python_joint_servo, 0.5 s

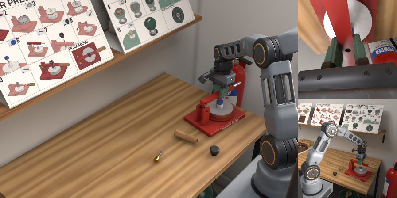R joints 31 24 100 0 56 -113, 453 -234 132, 0 0 -100, 99 -13 0, 24. Torso joints 501. Base. Camera -263 987 1068, 55 -60 -57, -74 -68 0
arm.servo_j([0.538, 0.412, 1.751, 0.001, 0.979, -1.975])
arm.gripper.move(0.024)
torso.move(0.501)
base.move(0.000, 0.000, 0.000)

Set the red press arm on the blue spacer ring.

arm.servo_j([0.538, 0.438, 1.765, 0.001, 0.939, -1.976])
arm.gripper.move(0.001)
